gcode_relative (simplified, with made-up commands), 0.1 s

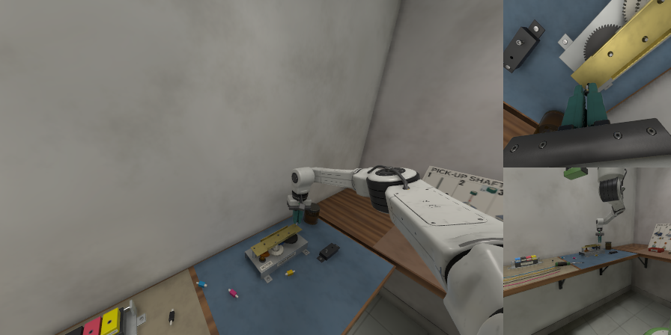R 667 -533 1007, -1 0 -100, 83 56 0, 9. Base. Camera 493 117 1531, 51 -78 -37, -84 -55 0

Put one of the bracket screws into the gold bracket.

G91 G1 X0.6 Y-0.2 Z-0.2 A0.0 B0.0 C0.0 S0.0
